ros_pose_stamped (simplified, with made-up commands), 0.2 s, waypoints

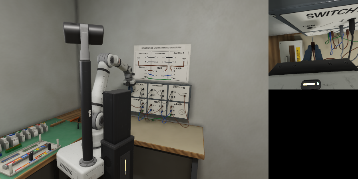R 226 -567 291, 10 -35 -93, -97 -25 -1, 10. Base. Camera -730 605 556, 61 -78 -16, -79 -62 2
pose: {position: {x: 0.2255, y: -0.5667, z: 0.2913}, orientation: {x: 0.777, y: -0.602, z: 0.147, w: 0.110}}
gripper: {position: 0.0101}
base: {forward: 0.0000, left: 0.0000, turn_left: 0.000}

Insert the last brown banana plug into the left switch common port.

pose: {position: {x: 0.2314, y: -0.5803, z: 0.2903}, orientation: {x: 0.783, y: -0.593, z: 0.150, w: 0.114}}
gripper: {position: 0.0005}
base: {forward: -0.0001, left: 0.0000, turn_left: 0.000}
